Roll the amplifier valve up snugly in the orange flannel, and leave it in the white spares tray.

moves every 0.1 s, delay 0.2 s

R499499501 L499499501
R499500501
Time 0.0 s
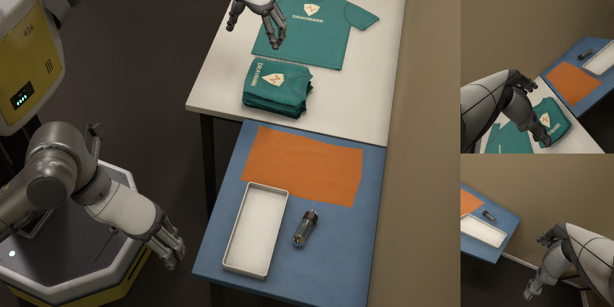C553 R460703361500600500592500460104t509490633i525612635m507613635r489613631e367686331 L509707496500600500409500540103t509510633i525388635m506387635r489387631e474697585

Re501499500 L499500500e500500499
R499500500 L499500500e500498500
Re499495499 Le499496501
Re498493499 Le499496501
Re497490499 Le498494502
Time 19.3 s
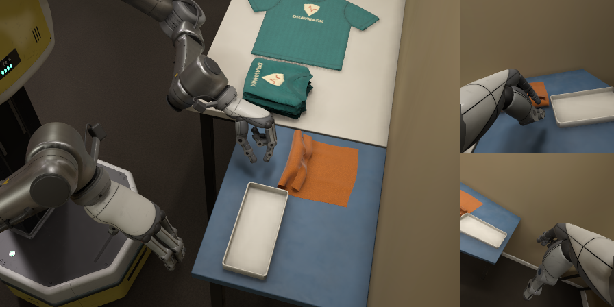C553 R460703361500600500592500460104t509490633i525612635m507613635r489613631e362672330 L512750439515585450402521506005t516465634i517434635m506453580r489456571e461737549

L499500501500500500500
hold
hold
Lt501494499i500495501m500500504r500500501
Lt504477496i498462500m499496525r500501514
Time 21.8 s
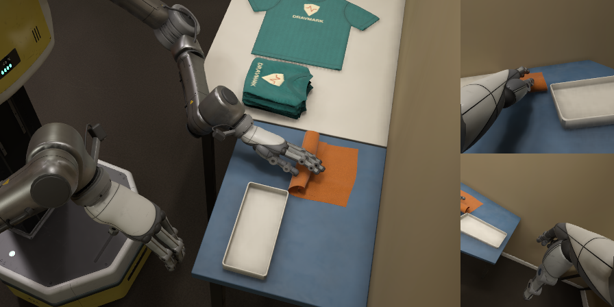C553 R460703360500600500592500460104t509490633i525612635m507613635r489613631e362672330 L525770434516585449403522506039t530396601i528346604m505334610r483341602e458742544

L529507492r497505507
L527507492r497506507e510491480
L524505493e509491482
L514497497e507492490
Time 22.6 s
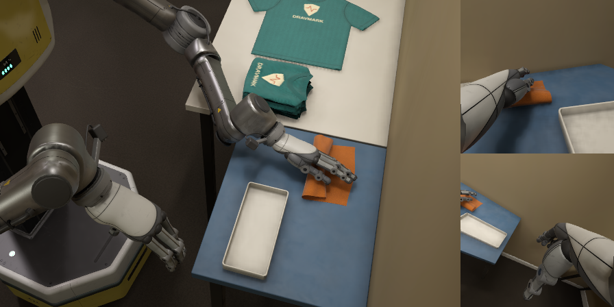C553 R460703360500600500592500460104t509490633i525612635m507613635r489613631e362672330 L542769429516585449403522506039t530395601i528346605m505334610r479347609e465735534

L462486513e492507520
L465491511e491508517
L472495509e493506512
L483496505
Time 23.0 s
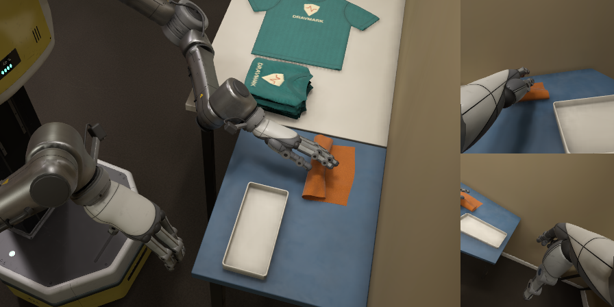C553 R460703361500600500592500460104t509490633i525612635m507613635r489613631e362672330 L528761433516584449403522506039t530396602i528346605m505334610r481344605e464736542

L492498503
hold
hold
L500507500500499500500
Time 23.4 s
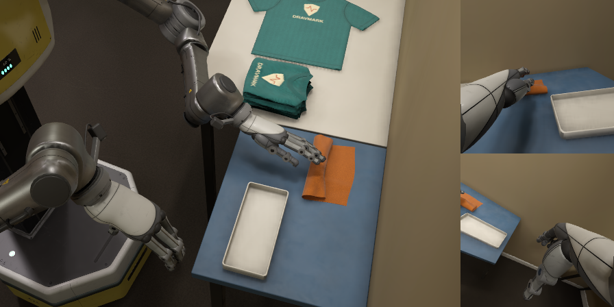C553 R460703360500600500592500460104t509490633i525612635m507613635r489613631e362672330 L523760435516584449403521506039t530396602i528346605m505334610r481344605e461738546

L501515500
L506518498500499500500
L513514496500499500500
L521508494
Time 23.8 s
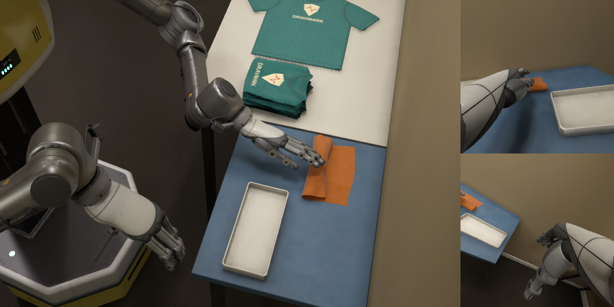C553 R460703361500600500592500460104t509490633i525612635m507613635r489613631e362672330 L524765434516585449402521505039t530396602i528346605m505334610r481344605e460740544

L526506494r499501502e509492485
L529506493r498501502e511490483
L530506493r498502503e510490481
L529506493r498505506e509491479
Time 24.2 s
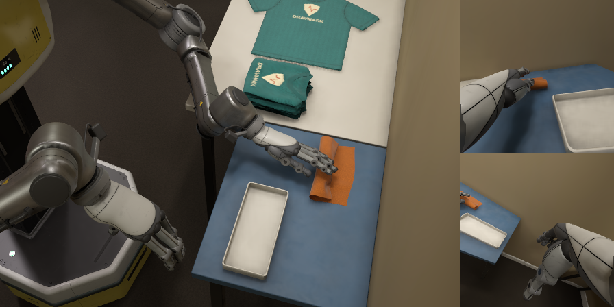C553 R460703361500600500592500460104t509490633i525612635m507613635r489613631e362672330 L532768432517585450403522504039t530396602i528346605m505334610r482341602e462739540

L529506493r497506507e509491478
L529507492r497506507e508491476
L529507493r497505506e508490475
L526507494r498505506e506490476
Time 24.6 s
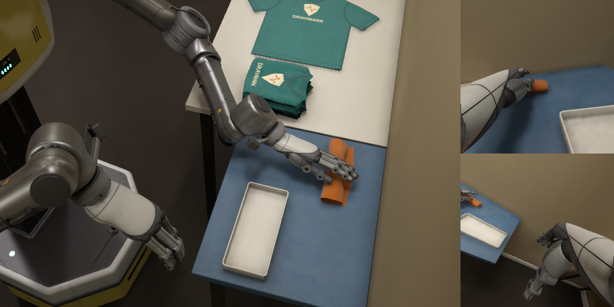C553 R460703361500600500592500460104t509490633i525612635m507613635r489613631e362672330 L545770428517585450403522505039t530396602i528346605m505334610r482342603e466735533

L521505495e505491479
L510496498r498504505e504493490
L499484501e505493502
L494472508504501500500r499502502
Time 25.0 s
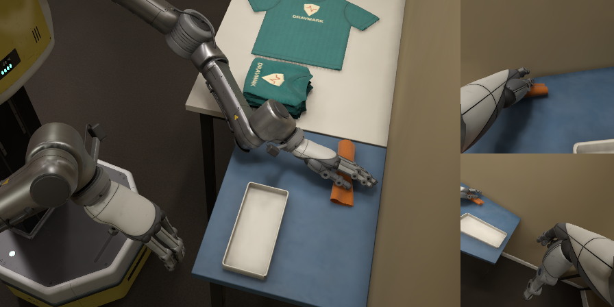C553 R460703360500600500592500460104t509490633i525612635m507613635r489613631e362672330 L555772426517585450403522505039t530396601i528346605m505334610r481345607e469730524

L494464514510502499500r501498497
L496466521517505499500r502496496
L498470525523506499500r502497496
L500474526525507499500
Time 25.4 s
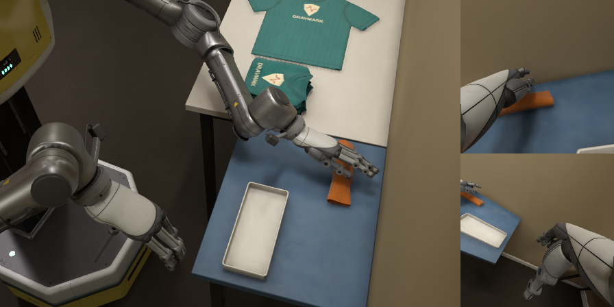C553 R460703361500600500592500460104t509490633i525612635m507613635r489613631e362672330 L553761429517589457403522508039t530396601i528346605m505334610r480346608e472726529

L500476524524507499500r500498497e519464505
L500481520519505499500r500497496e514471503
L499486515513503499500r500497496
L499493508507502500500
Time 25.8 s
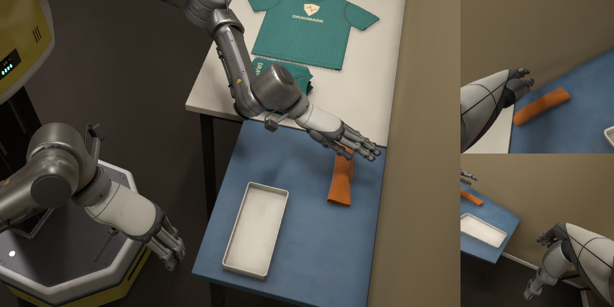C553 R460703361500600500592500460104t509490633i525612635m507613635r489613631e362672330 L553751441517598489405519525039t530396601i528346605m505334610r481345608e482709534

hold
hold
L499499501r499497496
Lr499499498
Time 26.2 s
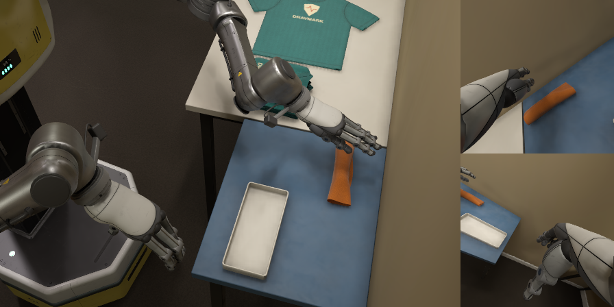C553 R460703361500600500592500460104t509490633i525612635m507613635r489613631e362672330 L553749443517598495406517528039t530396601i528346605m505334610r482346609e483707534

Lt498509510i500505506m500503503r500499499
Lt491540529i499517517m501514513r501505504
Lt484576535i498527522m501528520r504518513
Lt482596521i497534522m502538519r506527517
Lt488571505m501537512r506528514
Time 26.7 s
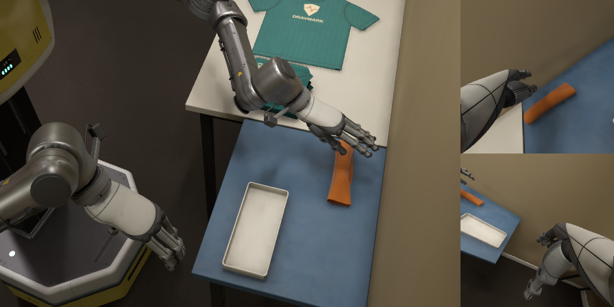C553 R460703361500600500592500460104t509490633i525612635m507613635r489613631e362672330 L553749443517598495405517528053t524420622i528357617m505344619r482351614e483707534

Lt494543495i499514506r503517507
Lr501512503
Lt499507498m500503500
L500499501t500499500i500499500m500503500r500505500
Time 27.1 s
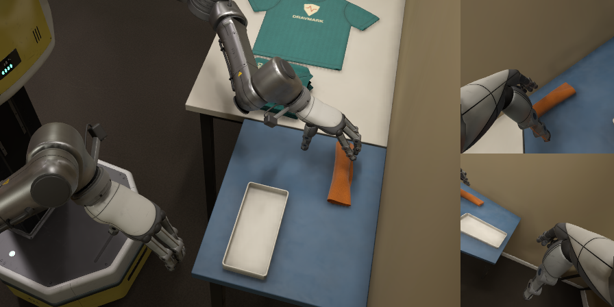C553 R460703361500600500592500460104t509490633i525612635m507613635r489613631e362672330 L553749443517598495405517528103t509506634i525389635m506386635r488382631e483707534

L503499500t501494501i500502500m500506500r500506500
L505500499500499500500t501491501i500506500m500508500r500508500
L506500498t502490500i500509500m500510500r500510500
L507500498500499500500t502491500i500509500m500510500r500510500
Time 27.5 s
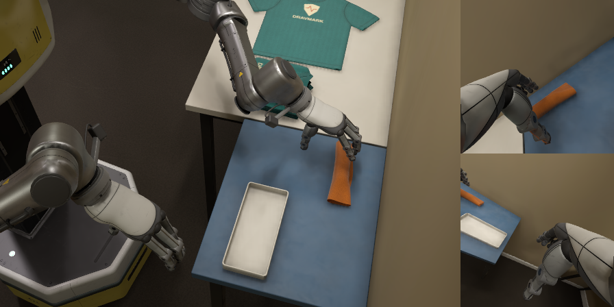C553 R460703361500600500592500460104t509490633i525612635m507613635r489613631e362672330 L554749443516598495405517528097t509505634i525392636m506391635r489391631e483707534

L507499499500499499500t501491499i500509499m500511500r500510500
L507499499500499499500t501491500i500510500m500511500r500510500
L507500498500499500500t501496500i500509500m500505500r500505500
L507500498500499500500t501496500i500504500m500505500r500505500
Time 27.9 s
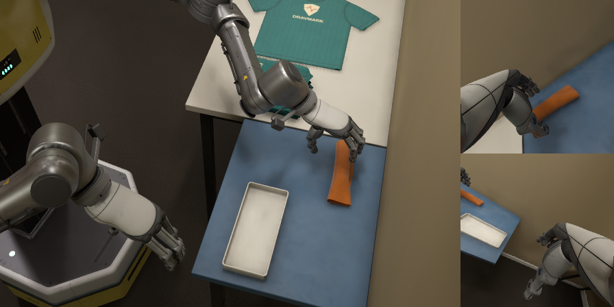C553 R460703360500600500592500460104t509490633i525612635m507613635r489613631e362672330 L557750442517598495405517526071t512493634i525405635m506405635r489404631e483706531

L506501498500499500500t501497500i500503500m500504500r500504500
L506501499t500499500i500501500m500501500
L506502499499499500500t500494500i500505500m500502500
L506503499499498499500t500499500i500501500m500501500
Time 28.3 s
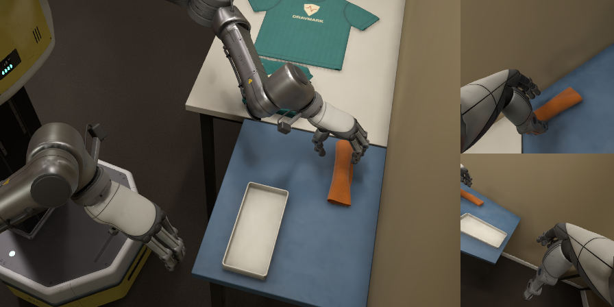C553 R460703360500600500592500460104t509490633i525612635m507613635r489613631e362672330 L561751440516599496405517525059t512487634i525412636m506411635r489411631e483706527

L506509498t500495500i500502500m500502500
L505515499t500501500i500498500m501500500
L503520500
L500521501500500500500
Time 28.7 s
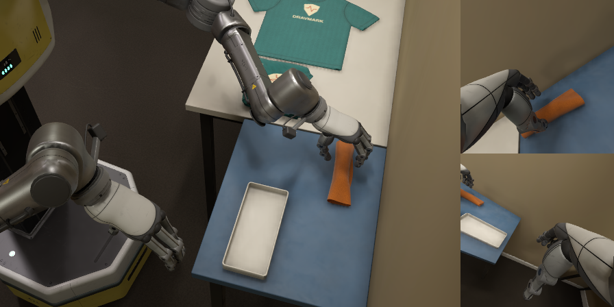C553 R460703361500600500592500460104t509490633i525612635m507613635r489613631e362672330 L563754439517598496404518523054t513484634i525414636m506413635r489411631e482707524

L499519502m499500500
L499515502m499500500e498504493
L499508501
hold
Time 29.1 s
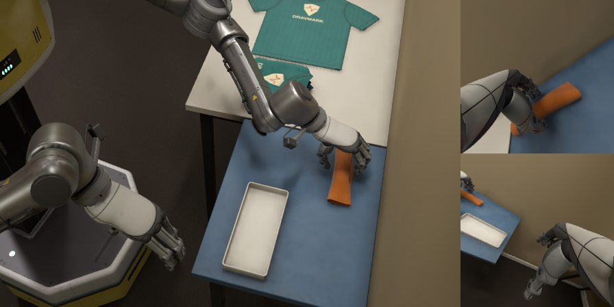C553 R460703361500600500592500460104t509490633i525612635m507613635r489613631e362672330 L564762439517599496404517523056t513485634i525413636m507412635r489411631e480710522

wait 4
L499499502
hold
hold
hold
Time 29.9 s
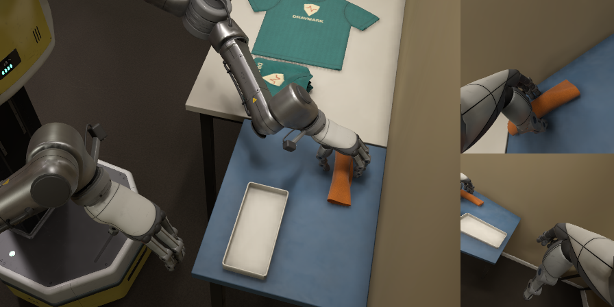C553 R460703360500600500592500460104t509490633i525612635m507613635r489613631e362672330 L564763439517598496404517523057t513485634i525413636m506412635r489411631e480711522

Lt501497500i500503500m500504500r500503500
Lt501493500i500507500m500507500r500507500
Lt502490500i500510500m500510500r500510500
Lt502489500i500511500m500510500r500511500
Lt502490500i500511500m500511500r500511500
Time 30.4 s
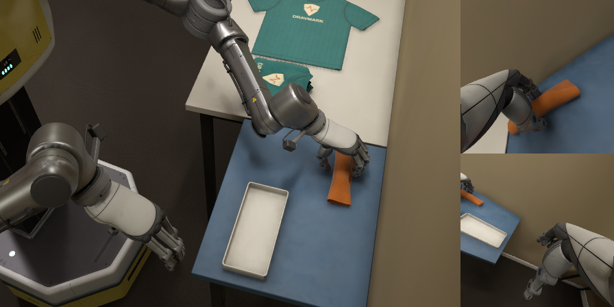C553 R460703360500600500592500460104t509490633i525612635m507613635r489613631e362672330 L564763439517598496404517523047t513481634i525417636m506418635r489416631e480711522

Lt501496500i500506500m500505500r500505500
Lt500501500i500503500r500505500
Lt501494499i500505499m500503499r500507500
Lt501489498i499508498m500504499
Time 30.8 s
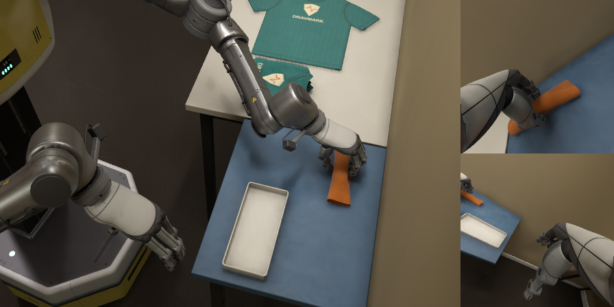C553 R460703361500600500592500460104t509490633i525612635m507613635r489613631e362672330 L564763439517598496404518523033t514475635i525426636m506426636r489427632e480711522

Lt501485497i499509498m500504499
L499494502t501485497i499508498r500504499
L499484502t501485497
L499472500t502485497i499508498m500504499
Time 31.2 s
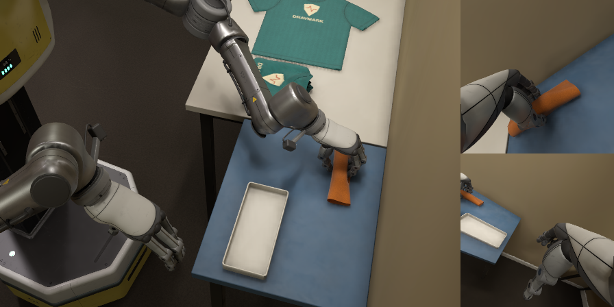C553 R460703360500600500592500460104t509490633i525612635m507613635r489613631e362672330 L564763439517598496404517523031t514476635i525428636m506428635r489429632e480711522

L498463498t502484497
L493464491t502484497
L484472479500501500500t502484497
L476483466500502500500t502484497i499509498e500493476
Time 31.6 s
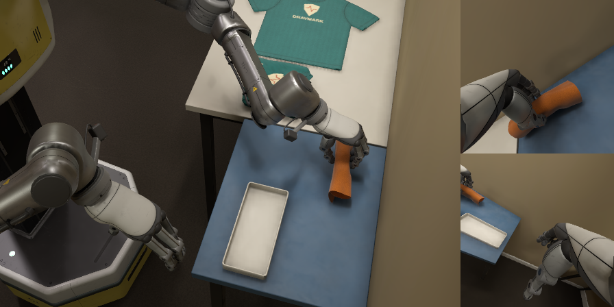C553 R460703361500600500592500460104t509490633i525612635m507613635r489613631e362672330 L563752439517598496404518523031t514476635i525428636m506429635r489429632e482707523

L472493458500502500500t502484497e496496469
L469499454500502500500t502484497e493500464
L468502454500503500500t502484497e490503462
L468501455500503500500t502483497e489501461
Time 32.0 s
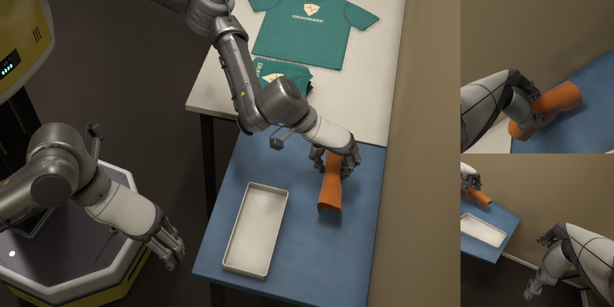C553 R460703360500600500592500460104t509490633i525612635m507613635r489613631e362672330 L554746424517598495405518525031t514476635i525429636m506429635r489430632e482704516

L468501456500503500500t502483497e487501460
L468502456t502483497m500504499e485500460
L468503458500502500500t502483497e483500461
L470505468500502500500t502483497m500505499e485502471
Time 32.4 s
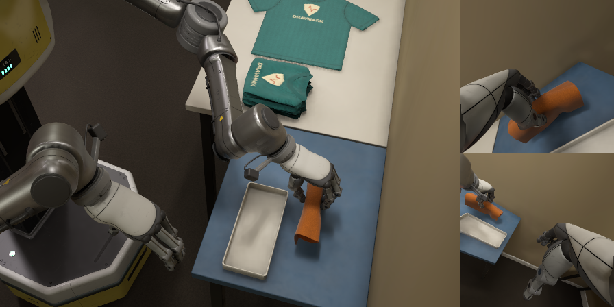C553 R460703360500600500592500460104t509490633i525612635m507613635r489613631e362672330 L541748405517598495406517529031t514476635i525429636m506429635r489430632e478704501

L474509485t502483496e491506486
L482510499t502483496i499510497e495509498
Lt502482496
Lt502482496
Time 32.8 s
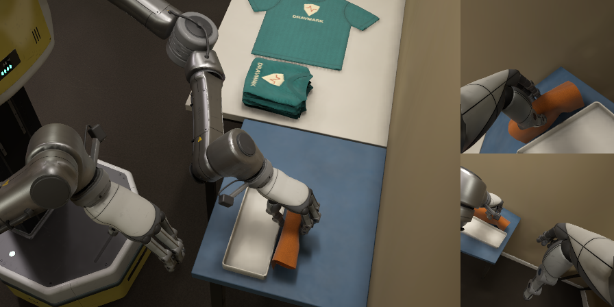C553 R460703360500600500592500460104t509490633i525612635m507613635r489613631e362672330 L529751394517598495406517531031t514476635i525429636m506429636r489430632e473706491

Lt502482496r500504499
Lt502482496
Lt502482496
Lt502482496
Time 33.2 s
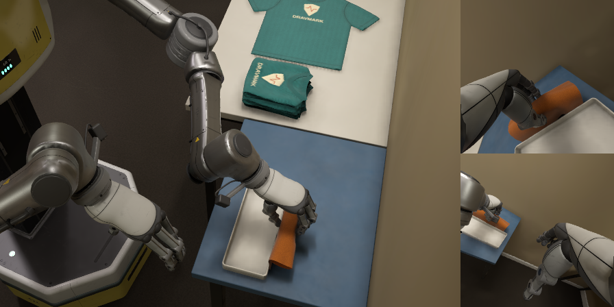C553 R460703360500600500592500460104t509490633i525612635m507613635r489613631e362672330 L528752394517598495406517531031t514477635i525429636m506429636r489430632e472707492

L496500503t502482496
L488502504t502482496
L480505506t502482496
L475506508500501500500t502482496
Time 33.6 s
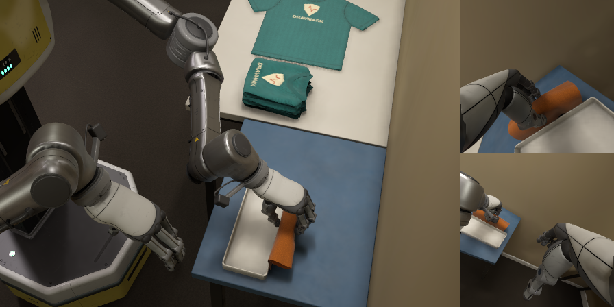C553 R460703360500600500592500460104t509490633i525612635m507613635r489613631e362672330 L527752394516598495406517531031t514477635i525429636m506430636r488430632e473707492

L474508509t502482496
L476510508t502482496
L480511507t502482496e497510505
L484511505t502482496e498507503
